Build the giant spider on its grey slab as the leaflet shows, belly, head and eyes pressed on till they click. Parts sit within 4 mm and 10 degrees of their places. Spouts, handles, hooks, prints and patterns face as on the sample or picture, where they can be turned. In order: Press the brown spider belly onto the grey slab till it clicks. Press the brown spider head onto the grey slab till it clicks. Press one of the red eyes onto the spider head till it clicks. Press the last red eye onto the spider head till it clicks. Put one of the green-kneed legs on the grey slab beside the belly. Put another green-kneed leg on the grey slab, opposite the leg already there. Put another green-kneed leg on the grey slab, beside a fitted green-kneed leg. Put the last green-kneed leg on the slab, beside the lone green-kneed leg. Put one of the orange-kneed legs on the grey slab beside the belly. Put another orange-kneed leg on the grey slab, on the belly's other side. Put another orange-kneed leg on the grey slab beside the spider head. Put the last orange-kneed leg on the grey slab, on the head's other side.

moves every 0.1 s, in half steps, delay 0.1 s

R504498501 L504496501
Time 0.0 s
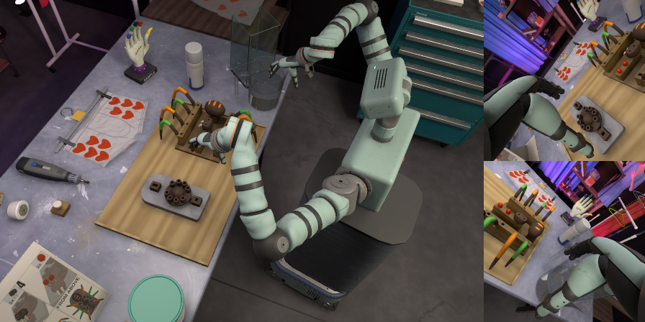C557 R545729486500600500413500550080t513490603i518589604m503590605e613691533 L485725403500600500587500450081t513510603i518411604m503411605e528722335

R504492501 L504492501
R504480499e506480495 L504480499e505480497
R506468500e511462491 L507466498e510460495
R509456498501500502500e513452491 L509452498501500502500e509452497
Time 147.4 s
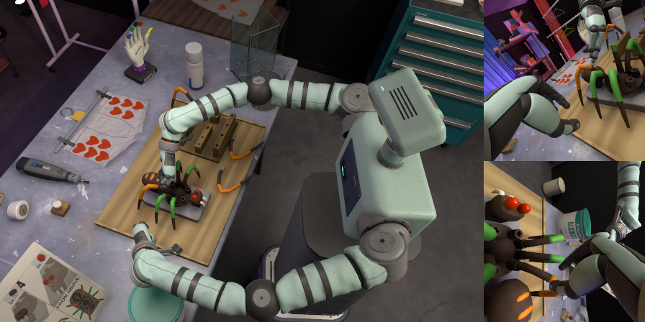C557 R446760400453587487526500403011t512523604i513556605m506537556e523716460 L442762357506592540560528425012t513478604i513443606m506463562e522722301

R528482615499520496500m500500504
R523488624500520494500m500499503
R522492628500522494500m500500502
R521492625502522494500e544486563
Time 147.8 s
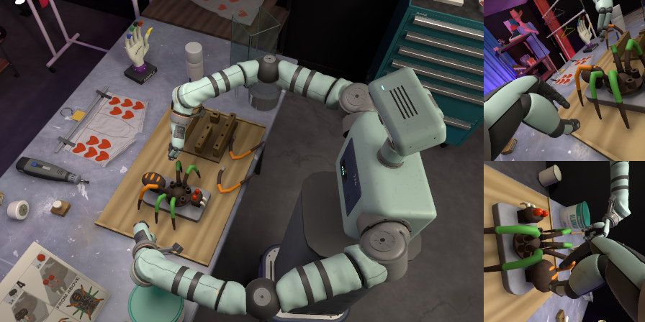C557 R451756424454589494512499401012t512522604i513557605m506537561e532712481 L443761357506592539560528425012t513478604i513443606m506463562e522722301

R521492623502522494500e542484554
R521492623499522496500e542490548
R521492623499522496500e542492542
R521492623502522494500e540490535
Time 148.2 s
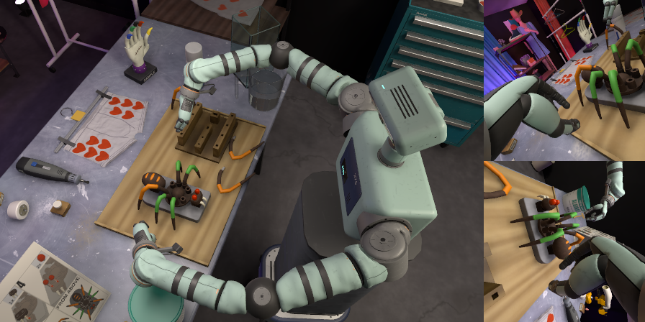C557 R456754456458591502493499400013t512522604i513557605m506537562e543709496 L443761357506592539560528425012t513478604i513443606m506463562e522721302

R521494623502522494500e531496528
R520492621499522496500e529498523
R518490620499522496500e524494516
R518494614499520496500e514506508
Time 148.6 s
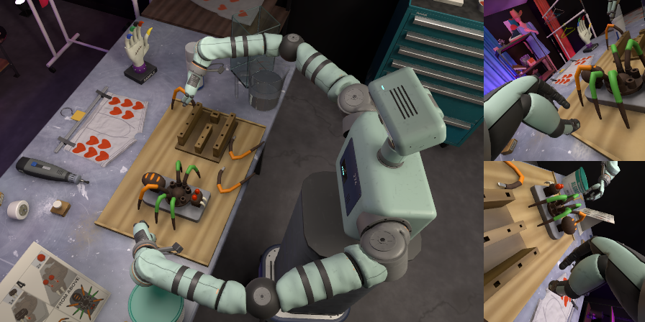C557 R460753484462592509476499403013t512522604i513557605m506537562e551708503 L443761358506592539560528425012t513478604i513443606m506463562e522722302

R511506587501514496500e501520498
R503518553501510498500e488526492
R499514523e486518492
Re489508495
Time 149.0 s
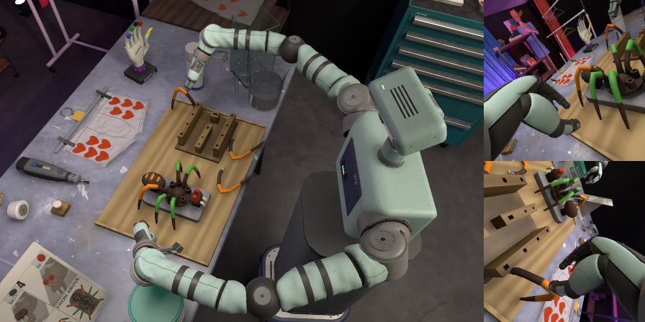C557 R461756502465593511466499406013t512522604i513557605m506537562e553711504 L443761358506592539560528425012t513478604i513443606m506463562e522722302

hold
hold
hold
hold
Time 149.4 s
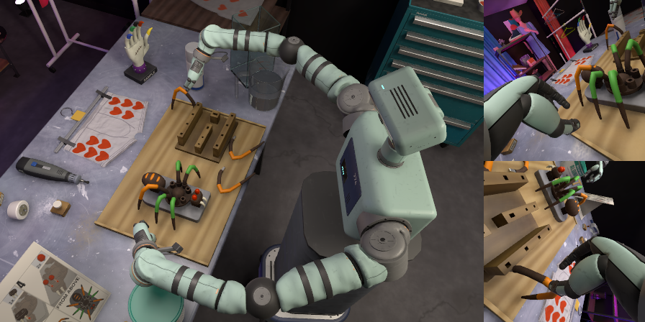C557 R461756502465593512466500406013t512522604i513557605m506537562e553711504 L443761358506592539560528425012t513478604i513443606m506463562e522721302

R501496496
R500496494
hold
hold
hold
